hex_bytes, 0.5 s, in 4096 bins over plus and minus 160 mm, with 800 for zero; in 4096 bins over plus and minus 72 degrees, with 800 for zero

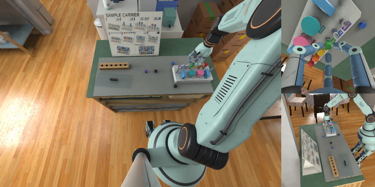R 388 548 458, 0 100 0, -16 0 99, 28, tips 0 -22 146, 19 12 148, -19 12 148. Base. Camera 1492, 0 93 36, 100 0 0

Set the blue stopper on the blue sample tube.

B8EB4A8727FF7FB4DECC480080D7FD7BB7CC7EE84A7C47F0800800800
